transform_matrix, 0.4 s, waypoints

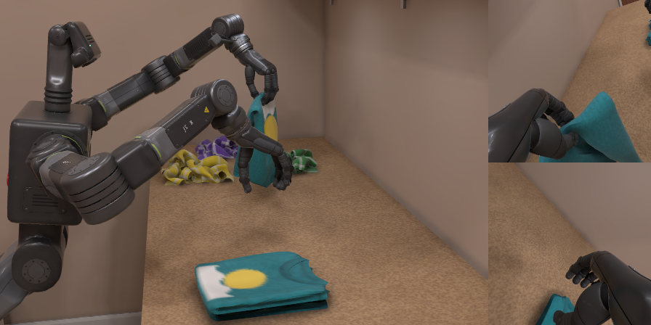R 485 -329 183, 0 0 -100, 98 18 0, 52, tips 15 13 124, 21 80 125, 4 80 125, -13 81 122, -27 83 110. L 582 96 289, -1 0 -100, -76 65 0, 4, tips 14 -39 123, 21 -58 126, 4 -58 125, -13 -53 123, -28 -54 109. Base. Camera 213 -1532 576, 18 95 -27, 98 -20 -4
right matrix: -0.175 0.985 0.000 0.485 0.985 0.175 0.005 -0.329 0.005 0.000 -1.000 0.183; gripper: 0.052; thumb: 0.015 0.013 0.124; index: 0.021 0.080 0.125; middle: 0.004 0.080 0.125; ring: -0.013 0.081 0.122; little: -0.027 0.083 0.110
left matrix: -0.648 -0.761 -0.005 0.582 -0.761 0.648 0.001 0.096 0.003 0.005 -1.000 0.289; gripper: 0.004; thumb: 0.014 -0.039 0.123; index: 0.021 -0.058 0.126; middle: 0.004 -0.058 0.125; ring: -0.013 -0.053 0.123; little: -0.028 -0.054 0.109
base: 0.000 0.000 0.000

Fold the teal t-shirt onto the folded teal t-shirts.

right matrix: -0.176 0.984 0.002 0.484 0.984 0.176 0.005 -0.329 0.005 0.003 -1.000 0.183; thumb: 0.015 0.014 0.124; index: 0.021 0.081 0.125
left matrix: -0.439 -0.899 -0.002 0.603 -0.899 0.439 -0.002 0.096 0.003 0.001 -1.000 0.291; gripper: 0.000; thumb: 0.017 -0.057 0.116; index: 0.020 -0.045 0.121; middle: 0.004 -0.051 0.122; ring: -0.012 -0.052 0.121
